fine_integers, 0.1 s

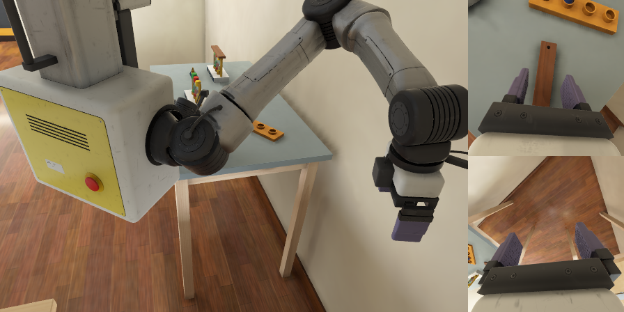R 36 -607 308, 9 -12 -99, -96 -27 -6, 94. L 454 -26 69, 71 -13 -69, -18 -98 0, 58. Base. Camera -409 -503 658, 75 32 -58, 42 -90 5
3646,-60696,30787,24600,-18762,2237,9400,45385,-2606,6914,28117,-2617,12002,5760,0,0,0

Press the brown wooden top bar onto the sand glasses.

3644,-60726,30800,24601,-18761,2244,9400,45400,-2632,6917,28104,-2647,11981,5760,10,-7,-2
